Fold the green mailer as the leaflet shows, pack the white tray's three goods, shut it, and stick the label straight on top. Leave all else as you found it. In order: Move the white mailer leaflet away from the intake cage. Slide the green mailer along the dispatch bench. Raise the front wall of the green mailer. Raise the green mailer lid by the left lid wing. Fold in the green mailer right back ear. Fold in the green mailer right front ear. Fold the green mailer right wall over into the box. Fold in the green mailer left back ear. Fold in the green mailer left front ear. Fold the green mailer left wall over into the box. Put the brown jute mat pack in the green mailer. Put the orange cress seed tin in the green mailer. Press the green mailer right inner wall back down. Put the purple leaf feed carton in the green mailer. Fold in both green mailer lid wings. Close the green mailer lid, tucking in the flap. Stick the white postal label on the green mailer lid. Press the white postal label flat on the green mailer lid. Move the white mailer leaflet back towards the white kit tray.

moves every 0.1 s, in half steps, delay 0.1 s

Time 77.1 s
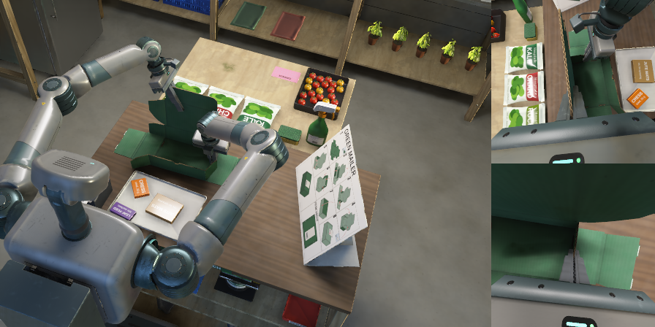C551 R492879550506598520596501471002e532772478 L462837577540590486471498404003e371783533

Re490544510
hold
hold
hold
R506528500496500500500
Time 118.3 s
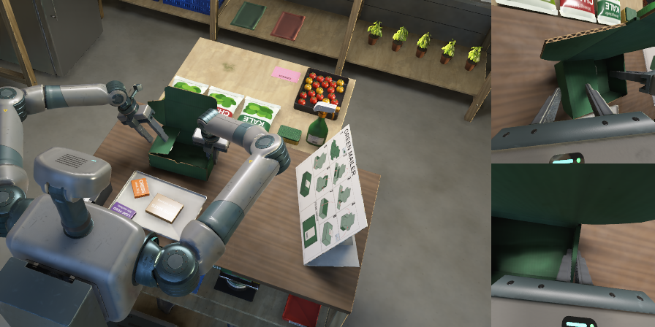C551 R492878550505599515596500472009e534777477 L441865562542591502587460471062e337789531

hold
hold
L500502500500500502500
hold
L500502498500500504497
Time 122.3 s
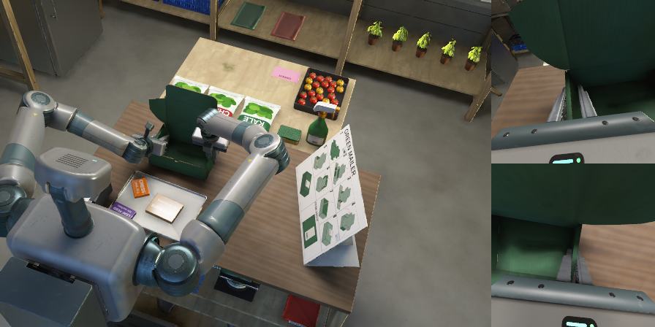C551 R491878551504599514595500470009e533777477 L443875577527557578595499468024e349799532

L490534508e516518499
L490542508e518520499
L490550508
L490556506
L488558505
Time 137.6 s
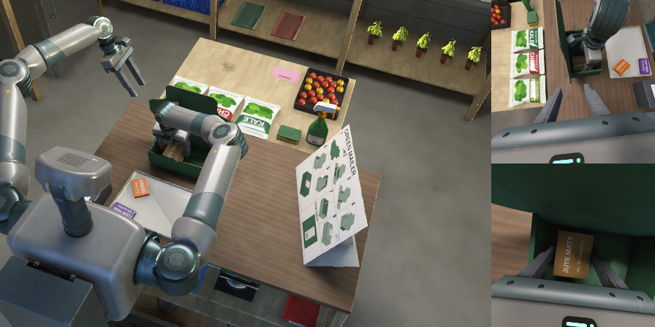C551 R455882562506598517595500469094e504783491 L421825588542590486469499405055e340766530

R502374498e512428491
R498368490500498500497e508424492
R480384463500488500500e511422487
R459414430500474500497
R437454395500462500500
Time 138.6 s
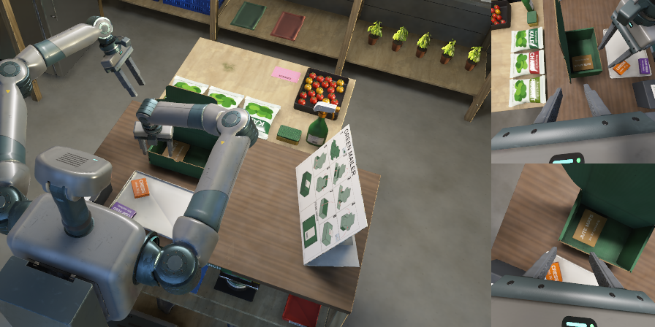C551 R438860536500598519600500503082e509763487 L421825588542590486469499405055e341766530

R433546389498454500500
R448538414498466500497
R467524444498478502500
R482514467
R493506484500494502500
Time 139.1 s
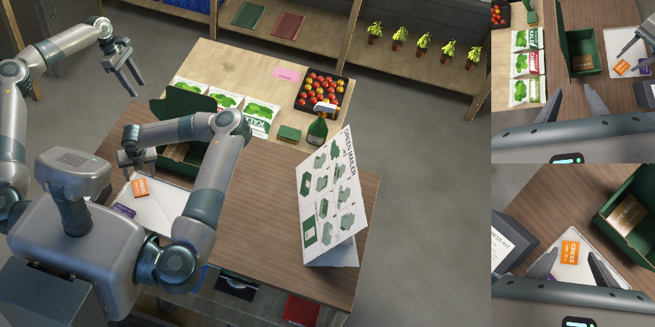C551 R427868518495598517596500529076e505766489 L421825588542590486469499405055e341766530

hold
R500498494500498500500
R500498496500500500497
R500498496500500500497
hold
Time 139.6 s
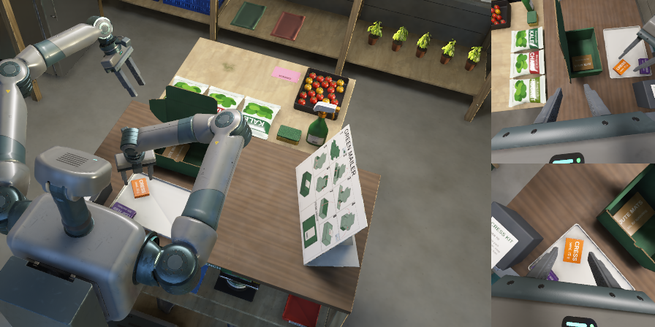C551 R426868517495598517595500531073e505767489 L421825588542590486469499405055e341766530

hold
R502498498
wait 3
R502534498
R504566500
R504584498e490558510
R504574500
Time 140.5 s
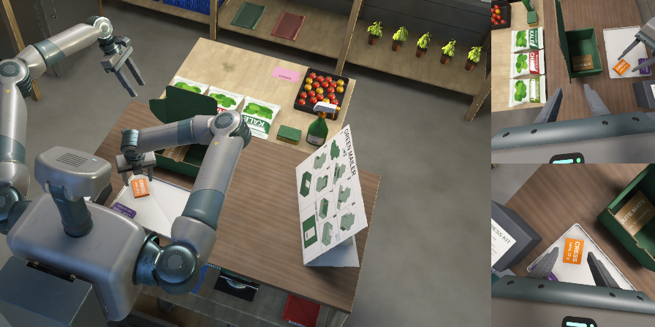C551 R426874517495598517595500531073e505772490 L421825588542590486469499405055e341766530

R502548498
hold
hold
R502502498500500500497
hold
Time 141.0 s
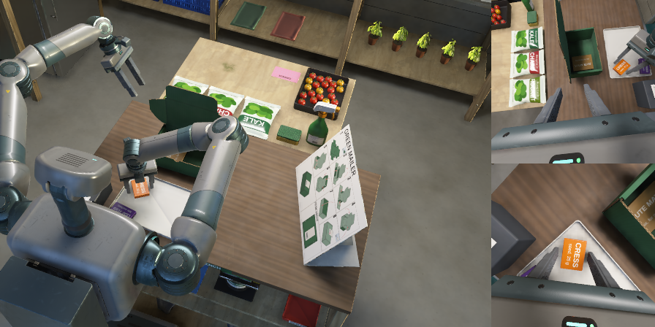C551 R426882517495598517595500531073e504776491 L421825588542590486469499405055e341766530

hold
R500498498500500500497
hold
R500498496500500500497
hold
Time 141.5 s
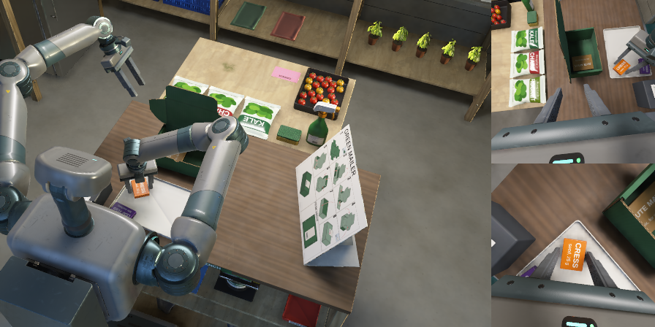C551 R426882518495598517595500531064e503776491 L421825588542590486469499405055e341766530

R502498498500500500497
hold
R502498498502500500497
hold
R502498498500500500497
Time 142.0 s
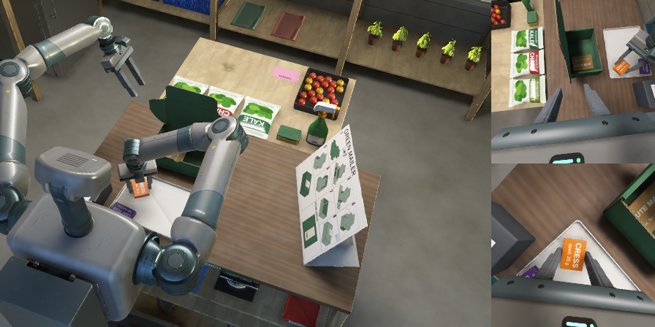C551 R426882518495598517595500531058e503776491 L421825588542590486469499405055e341766530

hold
R502498498500500500497
hold
hold
hold
hold
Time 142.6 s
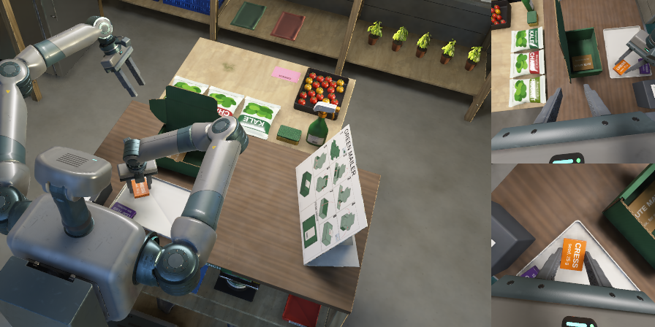C551 R426882518495598517595500531054e504776491 L421825588542590486469499405055e341766530

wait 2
R500478496
R504456500500502500500
R525420511500510500500
R553396525500520500500
R586390544500532500500e566428467
R609398559500540500500e576434460
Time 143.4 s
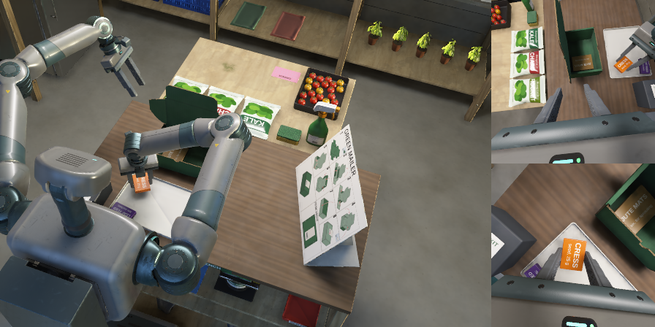C551 R431871520496598517597500525054e510767488 L421825588542590486469499405055e341766530

R624418572500544500500e576452460
R632436584500546500500e568472465
R635456592500546500500e561494471
R637474597500546500500e551508478
R635490600500546500500e537520486
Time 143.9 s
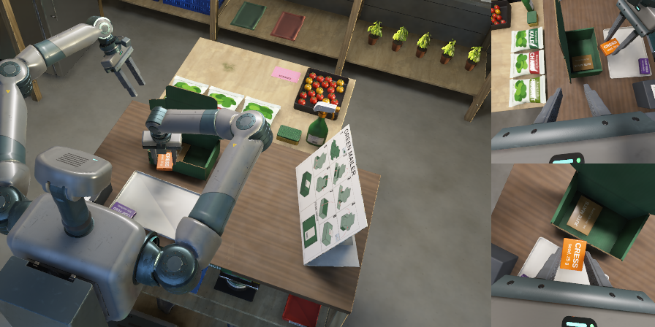C551 R455857535501598517600500496054e523761481 L421825588542590486469499405055e340766530

R629502596502542500500e526524493
R608508581502534498500
R583508562502526498500
R554504539502516498500
R531502523502510500500
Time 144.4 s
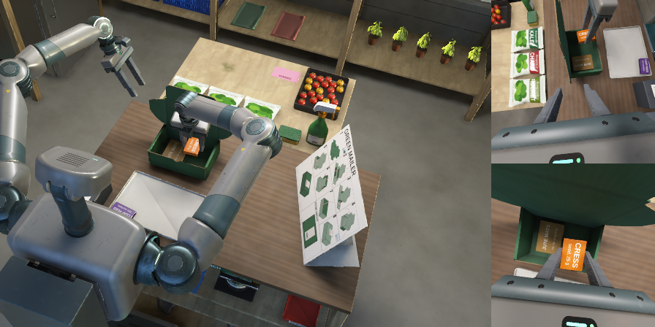C551 R476858552505599516596500472054e527764480 L421825588542590486469499405055e340766530

R514500509
hold
hold
hold
R500534498
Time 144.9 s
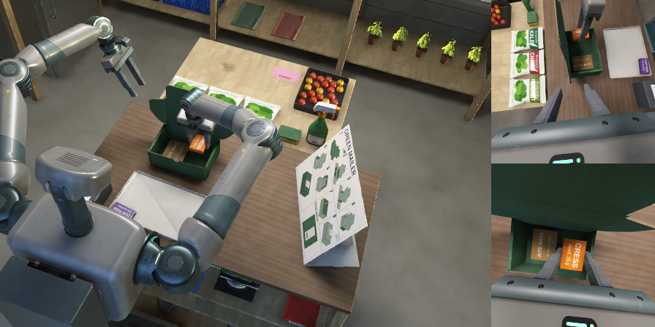C551 R479858554506598517595500469054e527765479 L421825588542590486469499405055e340766530

R500572498500502500500
R500604498e485566519
R500612498
R500602498
R500584496
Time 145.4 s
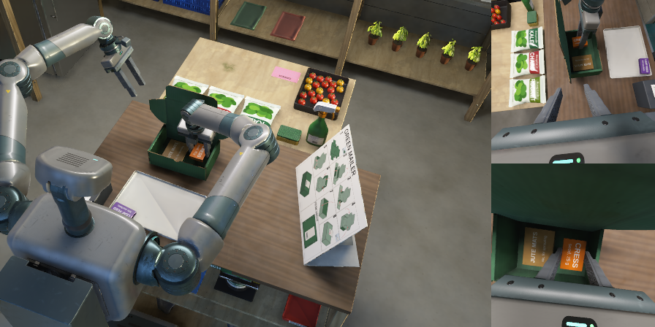C551 R479875554506599516595500468054e525775482 L421825588542590486469499405055e340766530

R502552496
R502526496502500500510
hold
hold
hold
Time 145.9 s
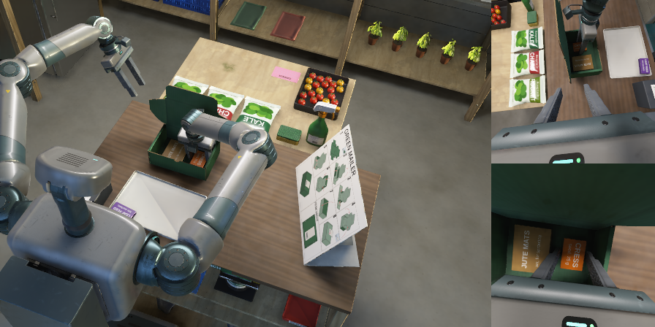C551 R479882554506598517595500468064e525780483 L421825588542590486469499405055e340766530

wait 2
R500456498
R500414498e504450494
R500376498e506428490
R496366492500500500497e505426488
R472386469498502500500e499430488
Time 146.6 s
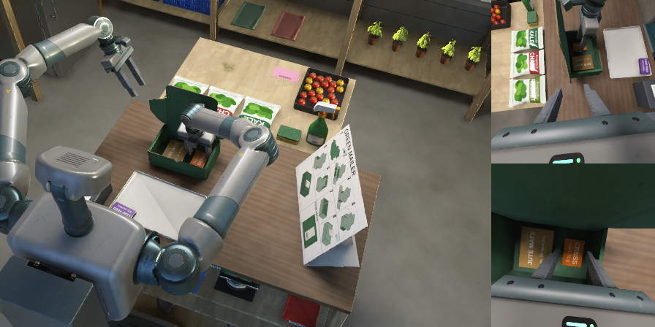C551 R479870554506598517595500468063e526770481 L421825588542590486469499405055e340766530

R445418443498504500500
R418458414500506500500
R401488397500508500497
R390506387500508500496e457478516
R388518383500508500497e449484520
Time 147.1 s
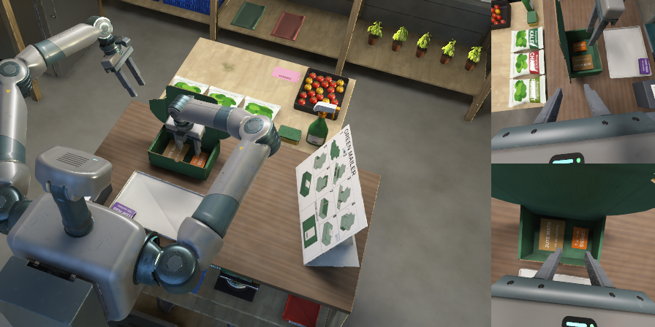C551 R466858542507598517594500465057e523761481 L421825588542590486469499405055e340766530

R386522379498508500500e439488525
R388524379498508500497e429500529
R386526379498508500500e423504532
R386528379498508502497e413508532
R386528379500508502500
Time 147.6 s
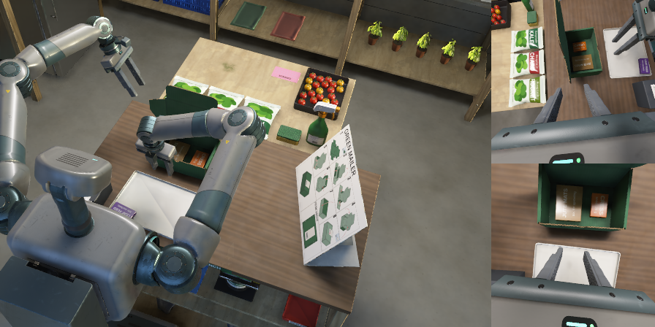C551 R443863520508598516591499459049e509759486 L421825588542590486469499405055e341766530

R388528381500508502497
R390526383500508502500
R397524391498508500500
R413520408498506500500e405520519
R434516429
